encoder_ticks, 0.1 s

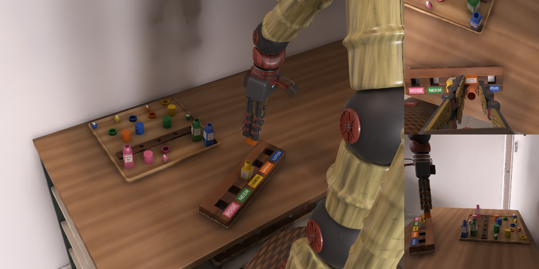R joints 39 4 22 113 1 41 -45, 391 -287 158, 2 0 -100, 9 -100 0, 25. Torso joints 177. Base. Camera -36 504 878, 47 -61 -65, -77 -63 4
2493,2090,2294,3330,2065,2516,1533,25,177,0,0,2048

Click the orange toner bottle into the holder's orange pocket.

2514,2093,2315,3348,2053,2478,1525,17,177,0,0,2048
